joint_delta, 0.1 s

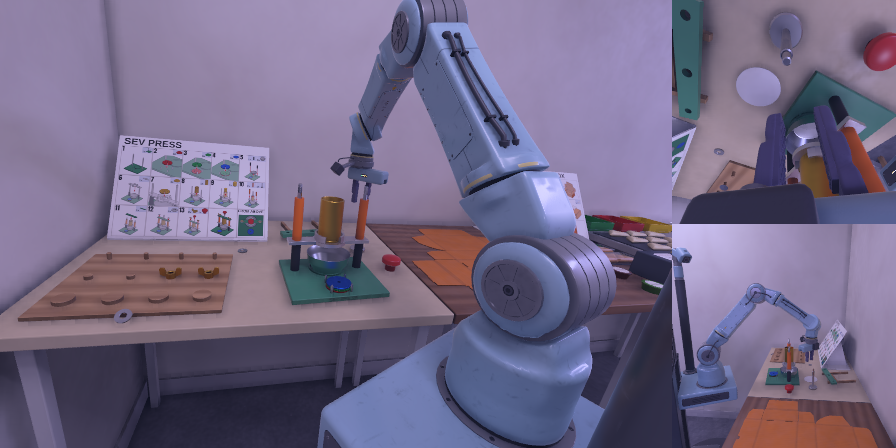R joints 9 36 -18 90 -5 66 22, 577 -186 166, 0 1 -100, -94 -33 0, 23. Torso joints 450. Base. Camera -34 405 351, 72 -62 -30, -62 -77 10

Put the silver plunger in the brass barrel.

R517530502482506489490500 B500500500
